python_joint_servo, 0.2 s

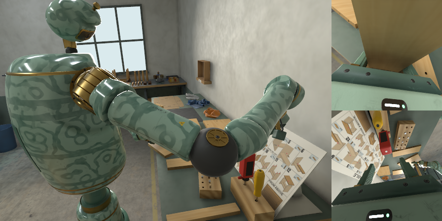R joints 43 64 -27 85 125 -104 -19, 486 -419 1127, 24 43 -87, -87 49 0, 70. L joints 48 35 -102 81 -12 -62 -45, 524 220 854, 88 0 -48, 0 -100 -1, 76. Torso joints 462. Base. Camera -90 -726 1443, 53 78 -32, 81 -58 -7
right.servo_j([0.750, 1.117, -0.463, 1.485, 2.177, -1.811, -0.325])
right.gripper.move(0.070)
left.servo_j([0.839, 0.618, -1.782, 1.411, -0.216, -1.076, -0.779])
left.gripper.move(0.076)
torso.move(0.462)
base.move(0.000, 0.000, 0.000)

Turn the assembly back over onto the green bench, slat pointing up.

right.servo_j([0.751, 1.116, -0.464, 1.485, 2.177, -1.812, -0.324])
left.servo_j([0.837, 0.618, -1.781, 1.405, -0.221, -1.065, -0.772])
left.gripper.move(0.091)
